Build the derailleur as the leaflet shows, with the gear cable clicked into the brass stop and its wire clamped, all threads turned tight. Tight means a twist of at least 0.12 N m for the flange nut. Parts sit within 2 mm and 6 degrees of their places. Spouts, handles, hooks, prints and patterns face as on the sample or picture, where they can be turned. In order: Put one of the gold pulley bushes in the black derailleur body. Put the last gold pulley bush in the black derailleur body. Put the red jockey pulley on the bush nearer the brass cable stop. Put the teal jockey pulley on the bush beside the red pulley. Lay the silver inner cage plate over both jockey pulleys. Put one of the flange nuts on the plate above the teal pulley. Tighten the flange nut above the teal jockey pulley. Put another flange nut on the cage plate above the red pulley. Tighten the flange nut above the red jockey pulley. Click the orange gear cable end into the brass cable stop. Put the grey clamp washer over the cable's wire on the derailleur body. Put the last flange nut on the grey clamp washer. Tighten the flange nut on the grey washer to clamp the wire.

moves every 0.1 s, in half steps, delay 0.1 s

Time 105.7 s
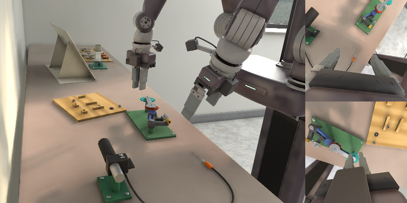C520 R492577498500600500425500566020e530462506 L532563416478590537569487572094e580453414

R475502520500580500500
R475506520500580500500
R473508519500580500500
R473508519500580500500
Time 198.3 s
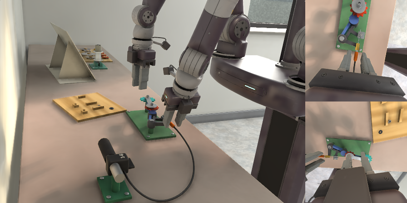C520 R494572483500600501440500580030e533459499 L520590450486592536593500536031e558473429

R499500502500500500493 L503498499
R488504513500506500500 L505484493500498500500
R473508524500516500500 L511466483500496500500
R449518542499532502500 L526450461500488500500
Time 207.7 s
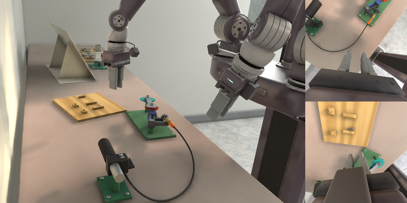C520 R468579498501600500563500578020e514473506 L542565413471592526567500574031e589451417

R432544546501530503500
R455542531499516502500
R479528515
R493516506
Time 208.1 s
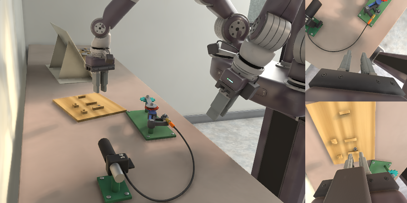C520 R456587506501600499577500564020e506483510 L542565413471592526567500574031e589451417

R500506500502500501500
R503502499
hold
R502500501
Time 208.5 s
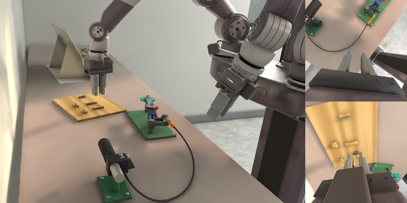C520 R455589506501600500577499564020e506484510 L542565413471592526567500574031e589451417

hold
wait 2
R500522500
R500544500
R500550500
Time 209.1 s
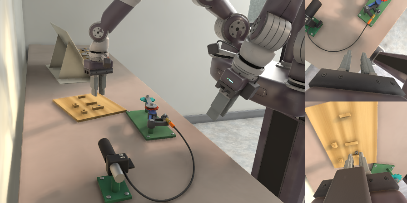C520 R455592506501600500577499564020e504488510 L542565413471592526567500574031e589451417

R500540500
R502526501
R502514501
hold
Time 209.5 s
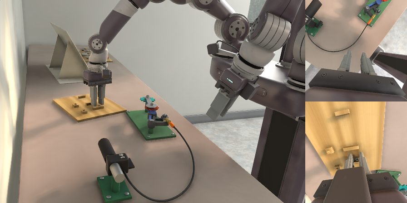C520 R455600506501600500577499564020e502492510 L542565413471592526567500574031e589451417

R503500499
R503498499499500502480
hold
hold
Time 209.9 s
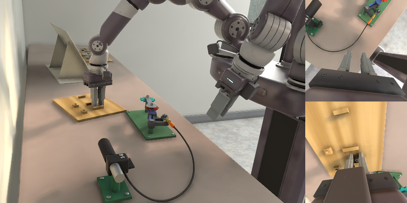C520 R455600506500600500577500564010e502492510 L542565413471592526567500574031e589451417

hold
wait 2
R500480496
R501460487500494500500
R517436474500478500500
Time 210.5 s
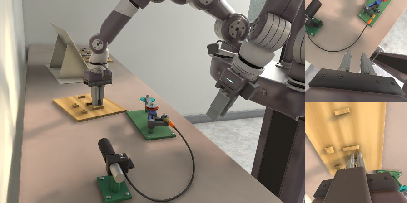C520 R455597505500600500576500565010e504490509 L542565413471592526567500574031e589451417

R537426463500460500500
R545438462503438499500
R547456465503420499500
R544472470501414498500
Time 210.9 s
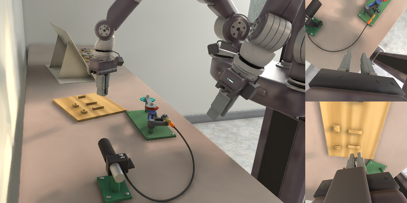C520 R463584498499600501544499590010e511478505 L543565413471592526567500574031e589451417

R543478474501412498500
R542484476500412500500
R541486478500412500500
R541486478501412498500
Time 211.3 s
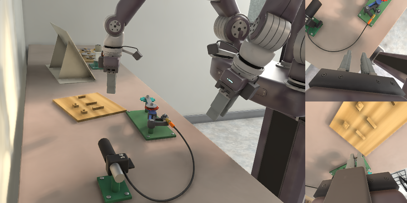C520 R471581492499600501480499598010e517472502 L542565413471592526567500574031e589451417

R539488479501412498500
R539490479500412500500
R540492482500414500500
R540492482500412500500
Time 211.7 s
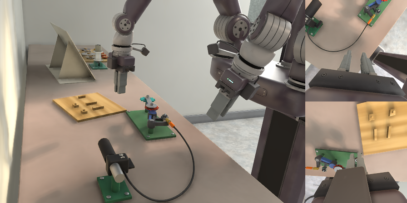C520 R479579488499600500426499567010e522468500 L542565413471592526567500574031e589451417

R540492482500412500500
R539492479500412500500
R538494481500412500500
R540496482500414500500
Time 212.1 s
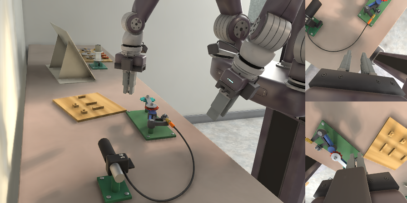C520 R487578483500600500400500509010e526465498 L542565413471592526567500574031e589451417

R540496482500412500500
R541496480500412500500
R541496480500412500500
R542498480500414500500
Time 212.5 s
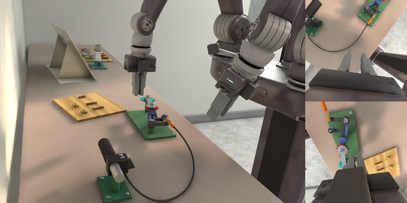C520 R495577479500600500415500447010e531463496 L542565413471592526567500574031e589451417

R544500481500412500500
R545502479500412500500
R546502477500412500500
R550504477500412500500
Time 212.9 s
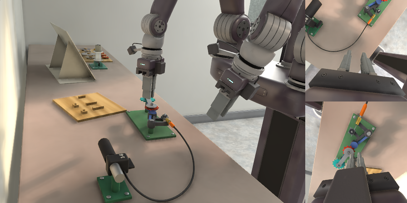C520 R504578474500600500464500407010e535461493 L542565413471592526567500574031e589451417

R555506475500416500500
R562514473500432500500
R562520473498452499500
R544520481498472499500
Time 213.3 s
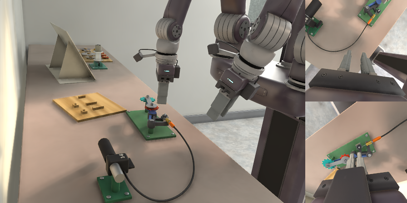C520 R516581468500600500513500401010e540461488 L542565413471592526567500574031e589451417

R521514491498488499500
R508510497
hold
hold
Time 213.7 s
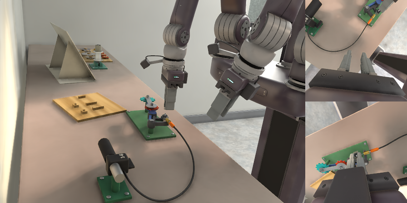C520 R519583467500600500519500402010e541463486 L542565413471592526567500574031e589451417

R499500502
hold
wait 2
R499504502
R497510501
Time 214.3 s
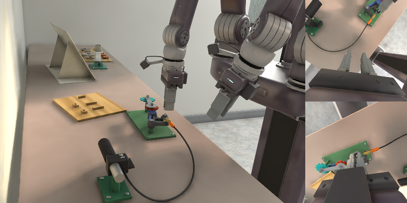C520 R518583467500600499519499402010e540463486 L542565413471592526567500574031e589451417

R497512501
R499512502
R501510503
R502510501
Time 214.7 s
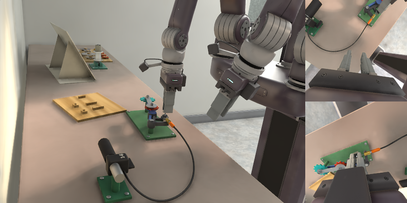C520 R518586467500600499519499402010e538465485 L542565413471592526567500574031e589451417

R502506501
hold
hold
R502500501
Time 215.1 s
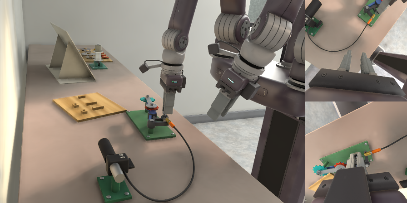C520 R518587467500600499518499402010e538465485 L543565413471592526567500574031e589451417

R504498501
hold
R506498500
R504500500
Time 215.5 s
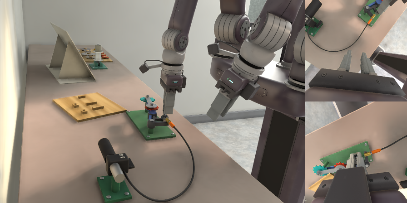C520 R518587467500600499518499402010e539465485 L542565413471592526567500574031e589451417

R502502501
R501504503
R501504503
R500502500
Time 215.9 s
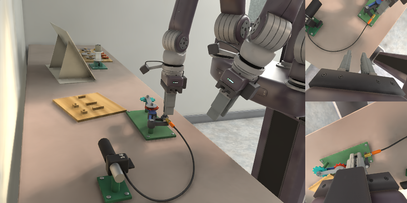C520 R519587467500600499519499402009e538466484 L542565413471592526567500574031e589451417

hold
hold
R502498501500500500511
R500496500500498500500
R496494500500488500500
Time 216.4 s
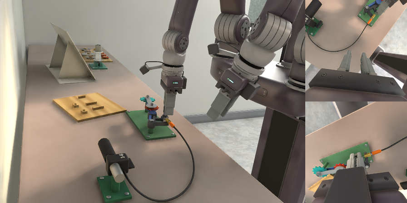C520 R518587467500600500519500402020e538466484 L542565413471592526567500574031e589451417

R493494501500476500500
R491496501500470500500
R492496499500472500500
R496498500499482502500
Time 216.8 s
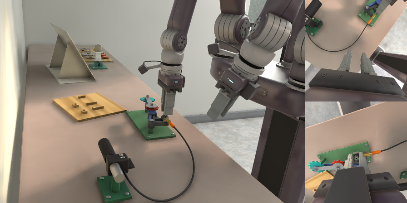C520 R517587467500600500535500406020e538465485 L542565413471592526567500574031e589451417

R497500501
R502502501
hold
hold
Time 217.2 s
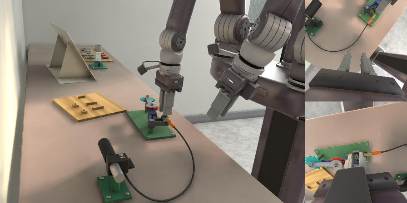C520 R516587467500600500540500408020e538466485 L542565413471592526567500574031e589451417

hold
hold
R501500503
R501500503500500500480
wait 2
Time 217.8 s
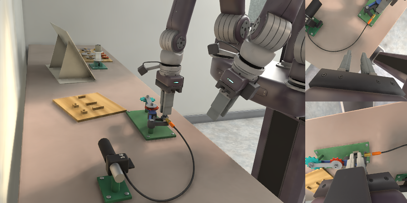C520 R516587467500600500540500408009e537466485 L542565413471592526567500574031e589451417

hold
R501498503500508500500
R499500502500546500500
R499500502500586500500
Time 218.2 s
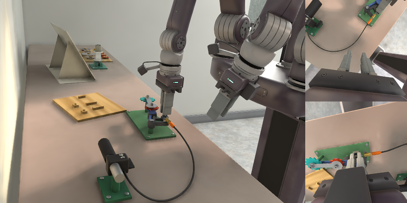C520 R516587467500600500528500404009e537466485 L542565413471592526567500574031e589451417

R499500502500608500500
R499500502498614499500
R501500503498614499500
R501500503499614497500
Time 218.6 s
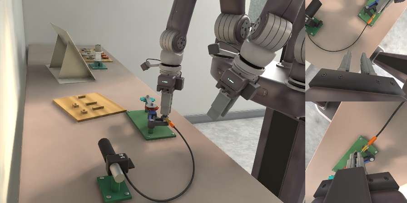C520 R516587467500600500450499414009e537466484 L543565413471592526567500574031e589451417

R501500503501612498500
R501500503501614498500
R501500503500612500500
R500500504500614500500
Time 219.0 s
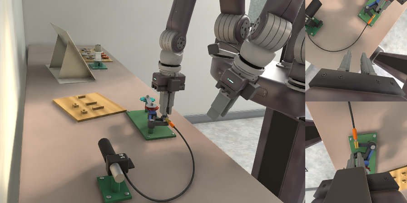C520 R516587467500600500402500478009e537466484 L542565413471592526567500574031e589451417

R500500504500612500500
R501500503498614499500
R503500503499612497500
R503500503499614497500
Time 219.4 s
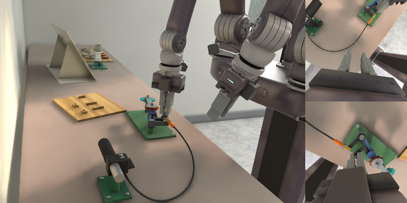C520 R516587467500600500417500556009e537466484 L542565413471592526567500574031e589451417

R503500503501614498500
R503500503500614500500
R503500503498614499500
R503500503499612497500
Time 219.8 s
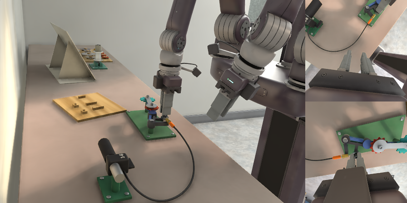C520 R516587467500600500485500599009e537466484 L542565413471592526567500574031e589451417

R503500503499614497500
R503500503500614500500
R503500503500612500500
R504500501498612499500
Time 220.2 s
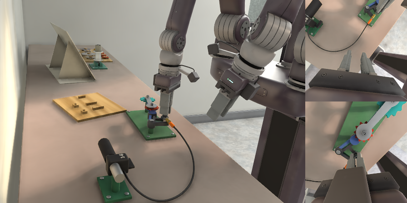C520 R516587467500600500562500578009e537466484 L542565413471592526567500574031e589451417

R504500501499614497500
R502500501499614497500
R502500501500612500500
R502500501500612500500
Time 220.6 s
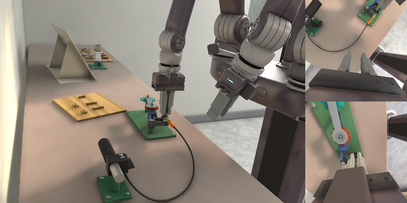C520 R516587467500600500600500508009e537466484 L542565413471592526567500574031e589451417

R502500501498614499500
R502500501498606499500
R502500501500568500500
R502500501500526500500
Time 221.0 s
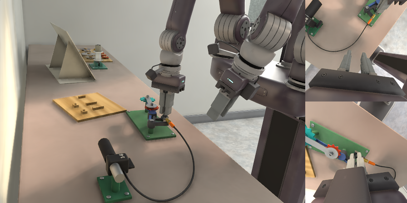C520 R516587467500600500581500442009e537466484 L542565413471592526567500574031e589451417

hold
hold
R501500503500500500510
R501500503500500500509
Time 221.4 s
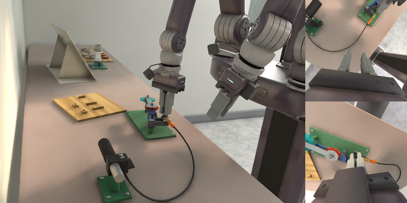C520 R516587467500600500580500440019e537466484 L542565413471592526567500574031e589451417

R500500500500492500500
R500498500500454500500
R502498501500414500500
R502498501500394500500
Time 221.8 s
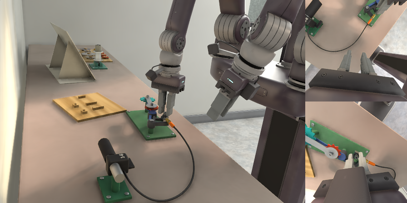C520 R516588467500600500595500468018e537466484 L542565413471592526567500574031e589451417

R502498501500390500500
R501498503499390502500
R501500503499388502500
R501500503502388501500
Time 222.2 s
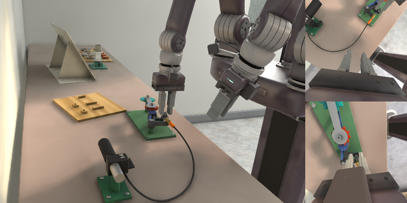C520 R516588467500600500589500546018e537466484 L542565413471592526567500574031e589451417

R502498501502390501500
R502498501500390500500
R502498501500390500500
R502498501500390500500
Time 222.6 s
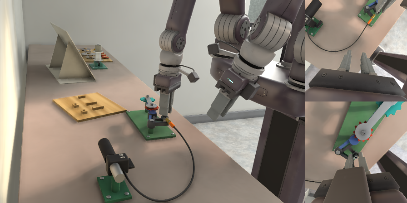C520 R516587467500600500528500596018e537466484 L542565413471592526567500574031e589451417

R502498501500390500500
R501500503500390500500
R501500503499388502500
R500498500499388502500
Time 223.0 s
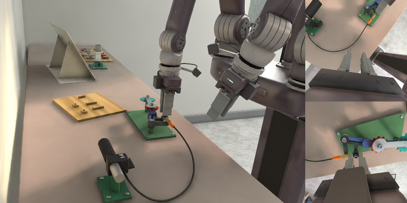C520 R516588467500600500450500587018e537466484 L542565413471592526567500574031e589451417

R500498500501390503500
R502498501502390501500
R502498501502390501500
R501498503500390500500
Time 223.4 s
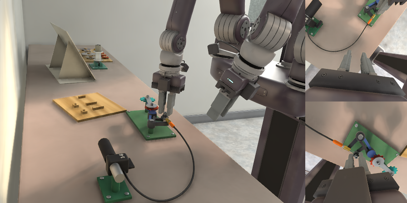C520 R516587467500600500403500524018e537466484 L542565413471592526567500574031e589451417

R501498503500390500500
R502498501499390502500
R500498500499388502500
R502500501500388500500
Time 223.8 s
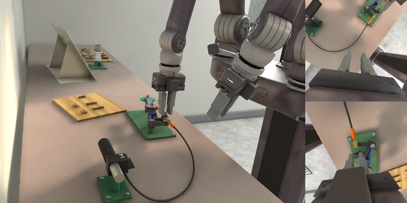C520 R516587467500600500415500447018e537466484 L542565413471592526567500574031e589451417

R501498503502390501500
R501498503501390503500
R502498501499398502500
R502498501500434500500
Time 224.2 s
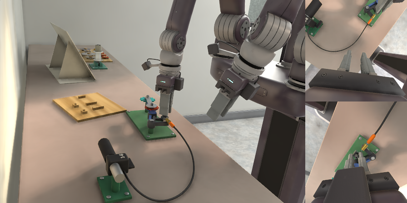C520 R516587467500600500478500403018e537466484 L542565413471592526567500574031e589451417

R502498501500474500500
hold
R501500503500500500482
hold
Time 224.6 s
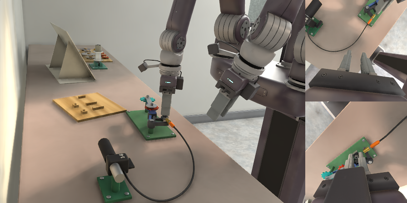C520 R516587467500600500489500401016e537466484 L542565413471592526567500574031e589451417

hold
R501498503
R501498503500508500500
R501498503500546500500
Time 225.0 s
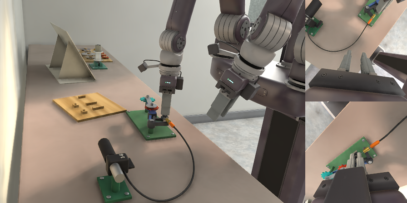C520 R516587467500600500487500401009e537466484 L542565413471592526567500574031e589451417

R501498503498586499500
R501498503498606499500
R501498503500610500500
R501498503500612500500
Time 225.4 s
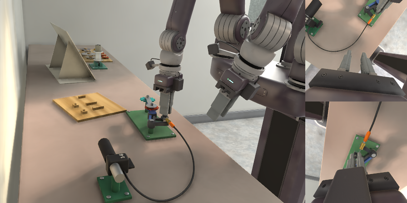C520 R516587467500600500426500432009e537466484 L542565413471592526567500574031e589451417

R501498503500610500500
R501498503501610498500
R501498503499610497500
R501498503498610499500
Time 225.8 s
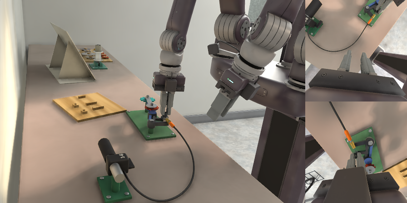C520 R516587467500600500400500506009e537466484 L542565413471592526567500574031e589451417

R501498503500612500500
R501498503500612500500
R501498503500610500500
R501498503498610499500
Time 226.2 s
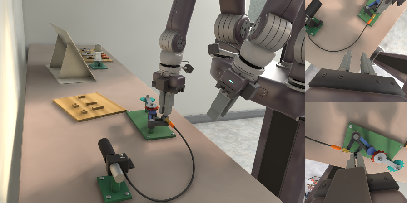C520 R516587467500600501435499576009e537466484 L542565413471592526567500574031e589451417

R501498503498610499500
R501498503498612499500
R501498503499612497500
R501498503499612497500
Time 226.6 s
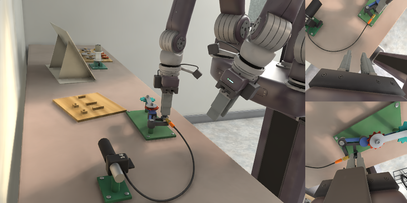C520 R516587467500600500510500600009e537466484 L542565413471592526567500574031e589451417

R501498503500612500500
R501498503500610500500
R501498503500610500500
R501498503500610500500
